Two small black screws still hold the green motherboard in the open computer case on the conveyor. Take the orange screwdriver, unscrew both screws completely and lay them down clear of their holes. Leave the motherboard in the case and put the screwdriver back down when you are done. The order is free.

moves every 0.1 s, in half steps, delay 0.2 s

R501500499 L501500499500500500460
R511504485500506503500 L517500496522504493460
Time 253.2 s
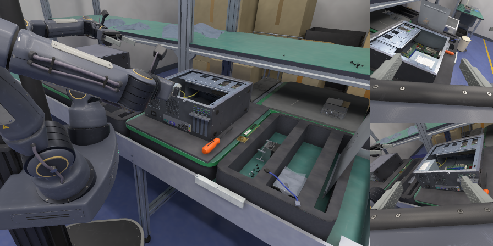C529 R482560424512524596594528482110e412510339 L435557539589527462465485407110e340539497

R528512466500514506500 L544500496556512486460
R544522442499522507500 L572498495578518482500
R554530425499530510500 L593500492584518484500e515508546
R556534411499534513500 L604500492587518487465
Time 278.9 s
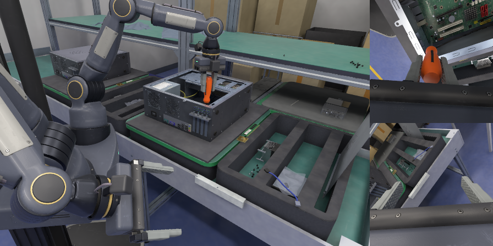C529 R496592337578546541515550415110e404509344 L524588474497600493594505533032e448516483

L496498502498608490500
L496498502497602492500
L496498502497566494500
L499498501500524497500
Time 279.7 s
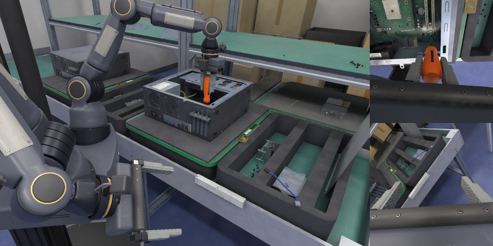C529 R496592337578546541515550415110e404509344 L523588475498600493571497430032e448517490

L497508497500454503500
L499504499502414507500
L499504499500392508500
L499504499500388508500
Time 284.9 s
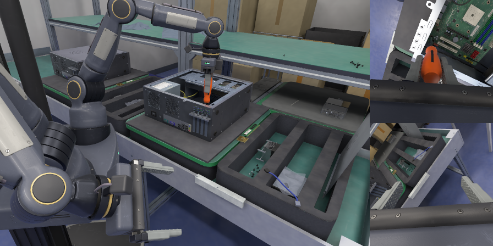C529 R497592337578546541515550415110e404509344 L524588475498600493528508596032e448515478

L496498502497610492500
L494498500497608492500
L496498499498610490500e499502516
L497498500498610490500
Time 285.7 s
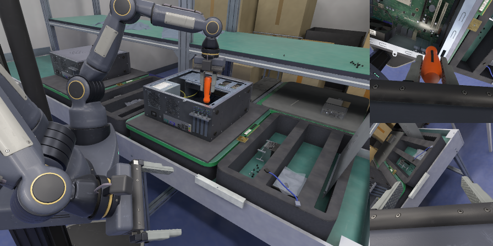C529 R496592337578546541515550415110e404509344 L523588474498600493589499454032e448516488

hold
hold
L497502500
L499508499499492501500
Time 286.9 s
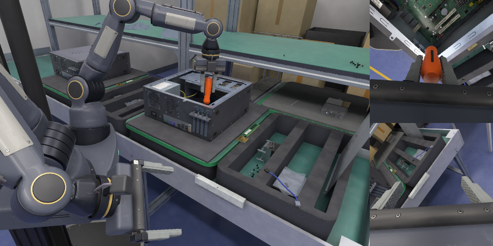C529 R497592337578546541515550415110e404509344 L524589474498600493598503518032e448516484

L499504501503388508500
L499502501502388510500e505500467
L497504503500388508500
L497504503503390508500
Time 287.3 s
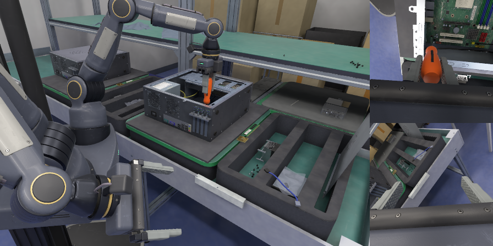C529 R496592337578546541515550415110e404509344 L524589474498600493553507585032e448515479

L496504502502388510500
L496504502502386510500
L496504502502390510500
L496504502502390510500e504506463
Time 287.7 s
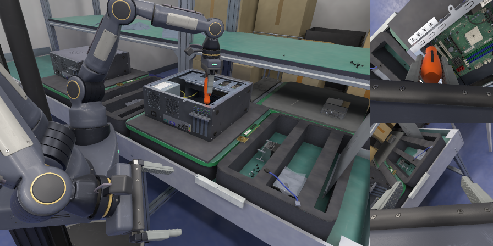C529 R496592337578546541515550415110e404509344 L524589475498600493473506596032e449515473

L494504500500390508500
L494504500503386508500
L496504499503388508500
L494504500500388508500
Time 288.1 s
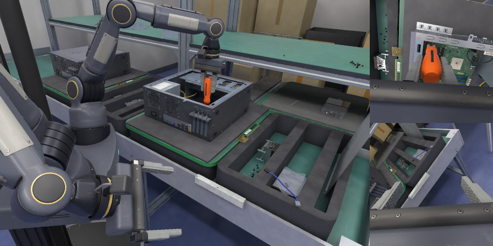C529 R497592337578547541515550415110e404509344 L524589475498600493416502554032e449516466

L494504500500390508500e507512463
L496504499500390508500
L496504496503388508500
L496504496503388508500
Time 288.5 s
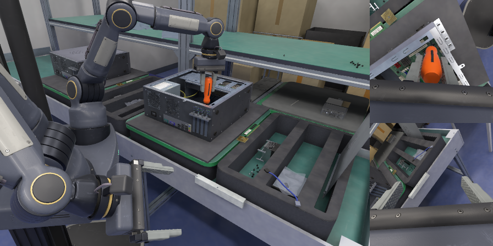C529 R496592337578546541515550415110e404509344 L524589475498600493406496465032e450518459

L496504499502390507500
L496504499502396507500
L499504499500434506500
hold
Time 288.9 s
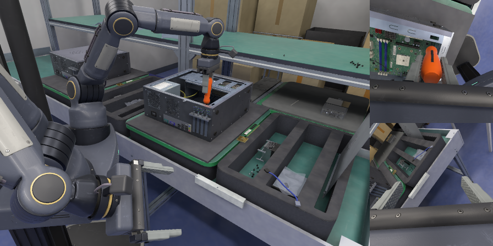C529 R496592337578546541515550415110e404509344 L523589475498600493463493407032e452521452

L497504500
hold
L497502500
L497498500
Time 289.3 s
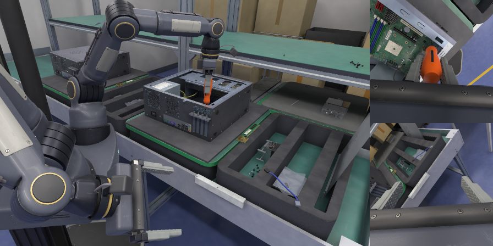C529 R496592337578546541515550415110e404509344 L523588475498600493491493401032e453522449

L496494502499506499500e500500497
L497492503498544496500
L497494503498586493500
L499498504497606492500
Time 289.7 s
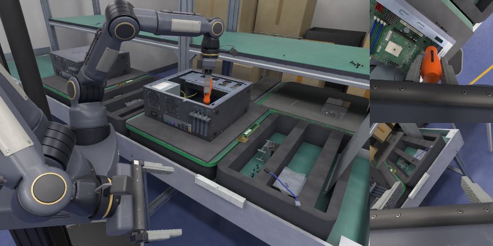C529 R497592337578547541515550415110e404509344 L523588475498600493485493401032e452522449

L499498504497612492500
L500498503497610492500
L499498501497610492500
L500498503497608492500e497492527
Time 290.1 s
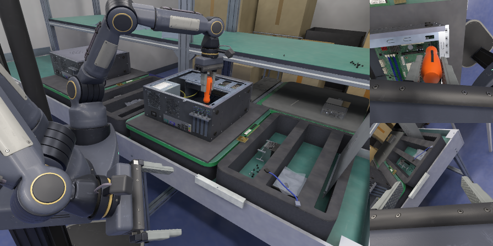C529 R496592337578546541515550415110e404509344 L523588475498600493426494433032e451519456

L501498501498612490500
L500498500500612492500
L499498501498610493500
L500498500497610492500
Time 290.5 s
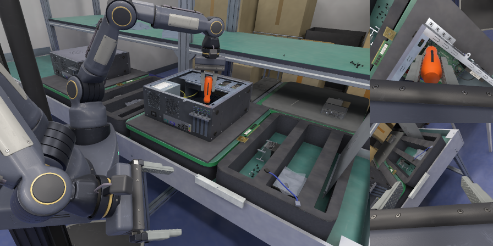C529 R497592337578546541515550415110e404509344 L524588475498600493402499519032e450516463

L500498500497610492500
L497498500497612492500
L497498500497610492500
L497498497497612492500e498500520
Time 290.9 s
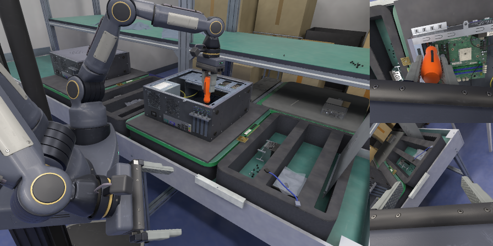C529 R496592337578546541515550415110e404509344 L524588475498600493448505585032e449515470

L497498497500610492500
L497498500500612492500
L496498502497612492500
L497498500497610492500
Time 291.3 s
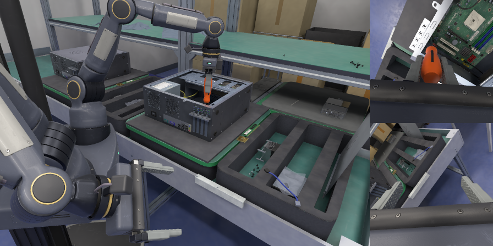C529 R496592337578546541515550415110e404509344 L524588474498600493528507596032e448515475

L496498499497608492500
L496498499498612493500
L496498502500612492500
L496498502498610490500
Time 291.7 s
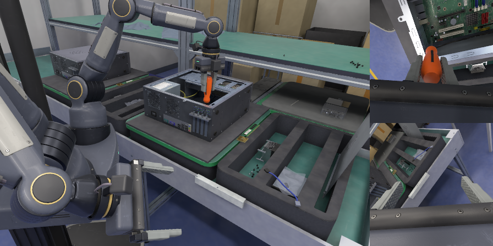C529 R496592337578546541515550415110e404509344 L524588474498600493584506554032e448515482

L496498502497610492500e500504518
L496498502497608492500
L496500502497604492500
L497498503498566496500
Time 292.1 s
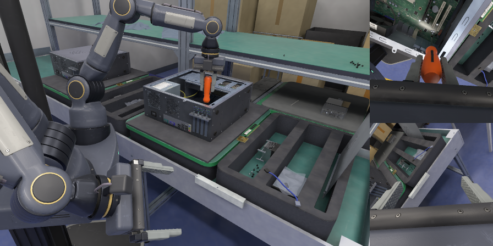C529 R496592337578546541515550415110e404509344 L523588474498600493593500464032e448516487

L499498501499522499500
hold
hold
L497504500
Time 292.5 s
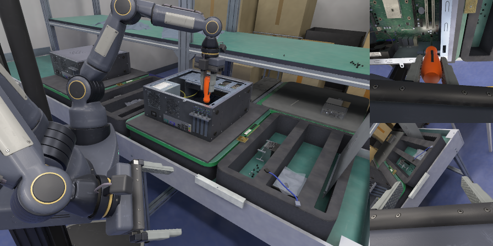C529 R497592337578546541515550415110e404509344 L523588474498600492572496431032e448517489

L497510500501492501500
L499508501503454503500
L500504500503414506500
L500504500503394508500
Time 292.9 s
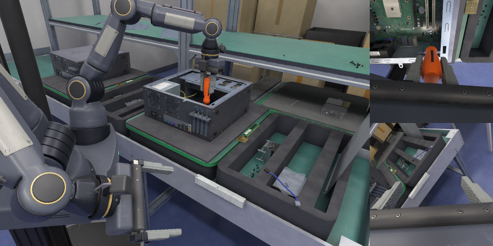C529 R496592337578546541515550415110e404509344 L523589474498600493574497432032e448517489

L500504500503388508500e500496470
L499504501503388508500
L499504501503386508500
L499504501503388508500
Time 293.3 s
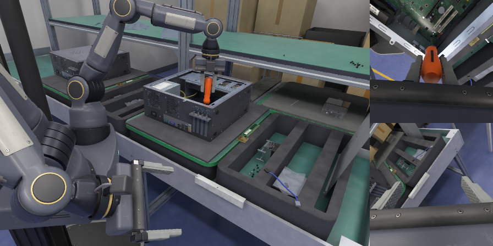C529 R497592337578547541515550415110e404509344 L524589474498600492600503507032e448516485

L499504501503390508500
L499504501503390508500
L499504504502386510500e505500467
L497504503502390510500
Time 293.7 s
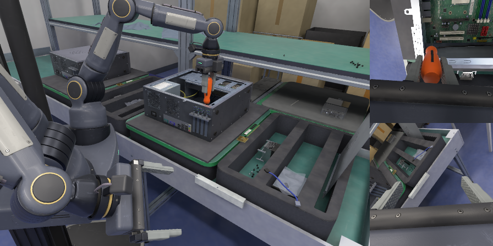C529 R496592337578546541515550415110e404509344 L524588474498600493562507579032e448516480

L497504503503388508500
L496504502503388508500
L497504503502386510500
L496504502502386510500
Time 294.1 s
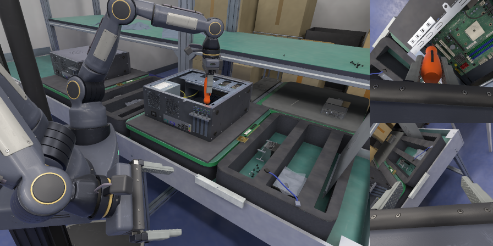C529 R496592337578546541515550415110e404509344 L524588475498600493485507599032e448515474

L496504502502390510500e504504463
L494504500503386508500
L494504500503388508500
L494504500500386508500
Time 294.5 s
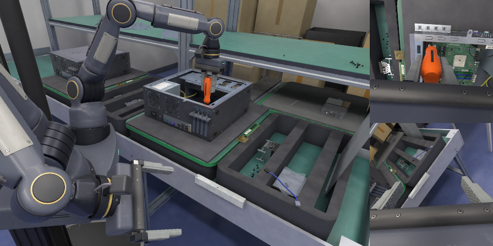C529 R496592337578546541515550415110e404509344 L524588475498600493417502555032e449516468

L494504500500388508500
L496504499502390510500
L496504499503386508500e508516459
L496502499502390507500
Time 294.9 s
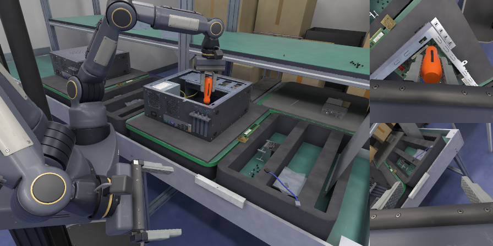C529 R496592337578546541515550415110e404509344 L524589475498600493403496475032e450517461

L496502499502388507500
L496504499503386508500
L497502497502398507500e511520461
L497502500502434504500
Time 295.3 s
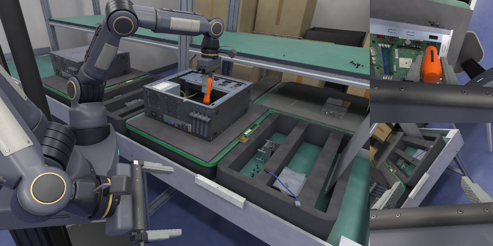C529 R496592337578547541515550415110e404509344 L523588475498600493445493417032e451520454

L497504500501474501500
L497502500500494500500
hold
hold
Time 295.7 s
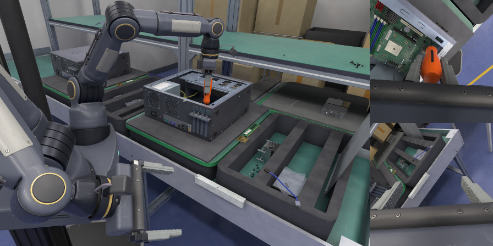C529 R497592337578546541515550415110e404509344 L523589475498600493491493401032e453523448

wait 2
L496500502
L496496502
L496494502
L497492500
L499490501
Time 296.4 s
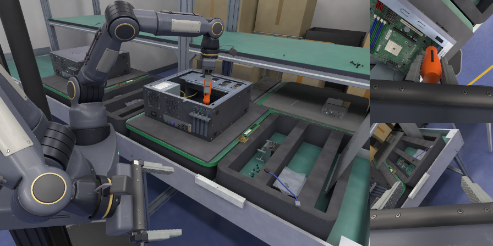C529 R497592337578547541515550415110e404509344 L523588475498600493491493401032e453523448

L499486501
L499478504
L499472507
L499470510
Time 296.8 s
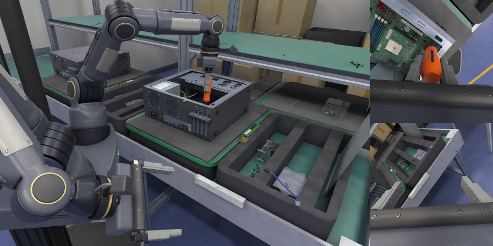C529 R497592337578546541515550415110e404509344 L523586475498600493491493401032e452522449

L500472508
L499482504
L497494503
hold
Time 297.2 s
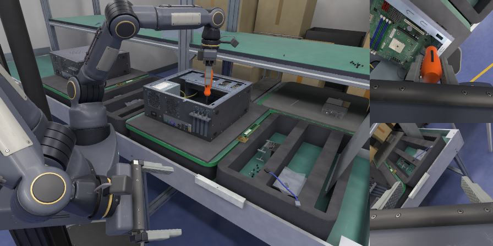C529 R496592337578546541515550415110e404509344 L524580476498600493491493401032e452521451

hold
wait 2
L493472502501512496500
L489442501504524493500
L482414500507528490500
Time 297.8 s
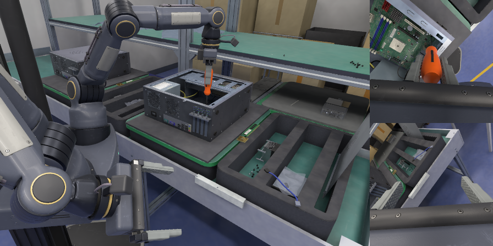C529 R497592337578546541515550415110e404509344 L523580476498600493490493401032e452521451

L479398500509528487500
L473392497508528485500
L464398495509530487500
L442422483508530491500e432470498
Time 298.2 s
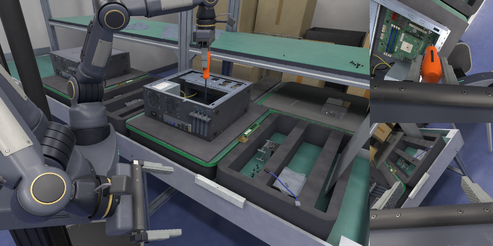C529 R496592337578546541515550415110e404509344 L520561476506600498469500405032e444516453

L422452467507528495500
L409480458504528498500
L409506458504528501500
L432544468503526506500
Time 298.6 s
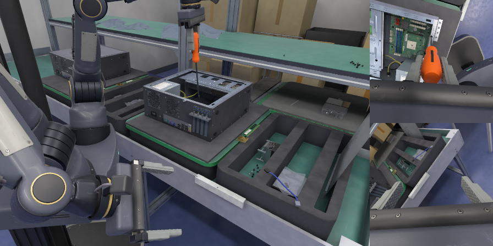C529 R497592337578547541515550415110e404509344 L509547472512599501452507413032e429509454

L458576478503528508500
L487594494502528510500
L506604503499530510500
L514604505498528509500
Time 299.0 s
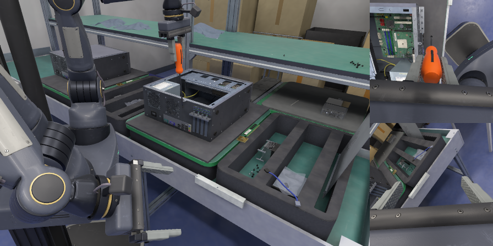C529 R496592337578546541515550415110e404509344 L495558464509600502432507427032e412506455

L516604506499528507500
L512586505500528506500
L510570504500526506500
L504544501500516503500
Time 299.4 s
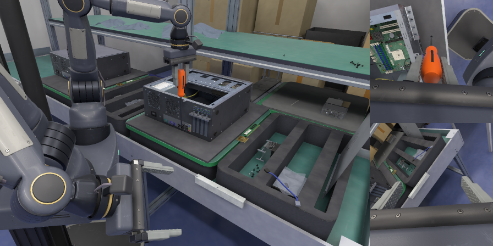C529 R496592337578546541515550415110e404509344 L498580465502600500418501443032e419506454

L499528501
L496516502
L497510503
L497504503
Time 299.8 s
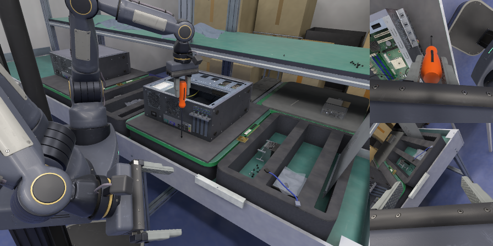C529 R496592337578546541515550415110e404509344 L499590465500600500413500451032e425508454

L493502505
L490504508
L489506509
L486506509
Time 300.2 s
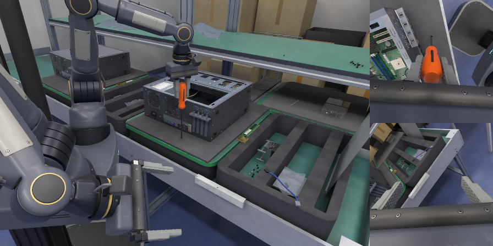C529 R496592337578546541515550415110e404509344 L498591466500600500413500451032e425508454

L486506509
L486504512
L486500512500500500500
L485490511
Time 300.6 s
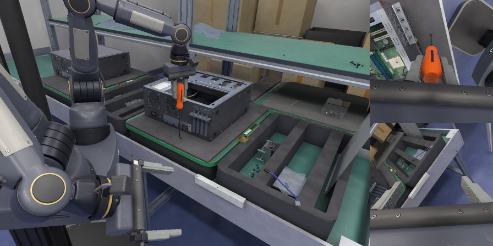C529 R496592337578546541515550415110e404509344 L496591467500600500413500451032e423507455

L486480509
L490466508
L493458505
L494468503
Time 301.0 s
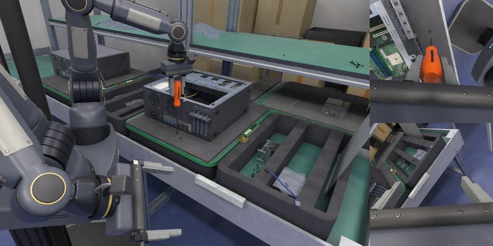C529 R496592337578546541515550415110e404509344 L494589469500600500413500451032e420506457

hold
hold
hold
hold
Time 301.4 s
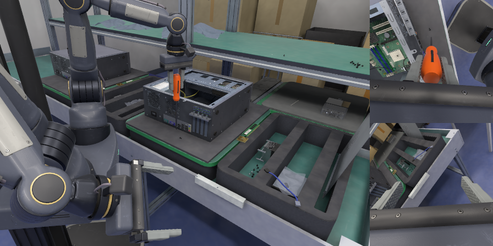C529 R496592337578546541515550415110e404509344 L493584470500600500413500451032e418505459

L494476500500540497500
L489450501503582494500
L485428502505596491500
L482416500505598491500
L480412498507596490500e460500574
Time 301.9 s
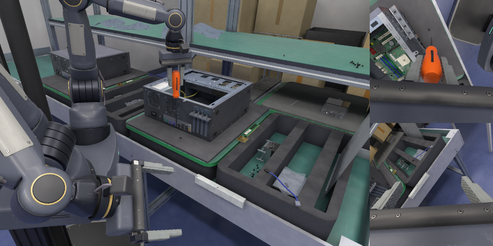C529 R497592337578546541515550415110e404509344 L492579469502600501402502479032e414504465

L482412500509596490500
L486412504512596489500
L493418510515596489500
L513442528518594489500
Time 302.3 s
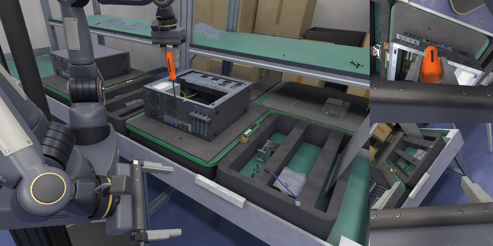C529 R496592337578546541515550415110e404509344 L489561469511599501414509550032e405504482

L531466544521594489500
L542488552523594489500
L547502556525594490500
L551508557526596492500
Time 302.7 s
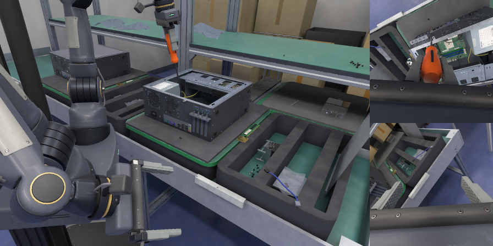C529 R496592337578546541515550415110e404509344 L491547474521598503469504595032e404505490

L551508557528596490500
L550510555529592491500e519498488
L552514555532592494500
L558528549533592503500
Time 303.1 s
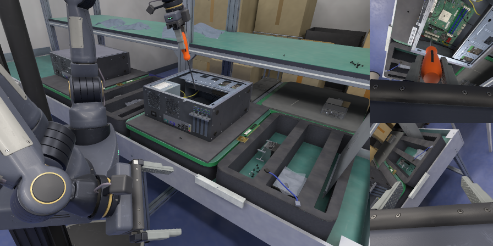C529 R496592337578546541515550415110e404509344 L501549485528596504530488595032e408505490

L562542545530592511500
L563556532525590520500
L562570524523594529500
L561576519517596532500
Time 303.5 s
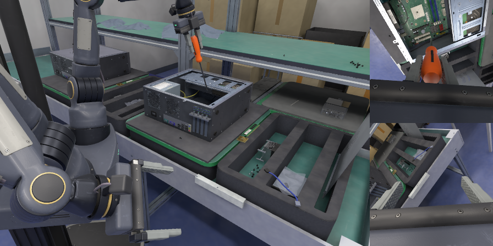C529 R496592337578546541515550415110e404509344 L514555497529595504586472542032e420505484

L558576520513598533500
L543568518510598525500e592552505
L525558511505592515500e551534509
L510550509502562507500e526520510
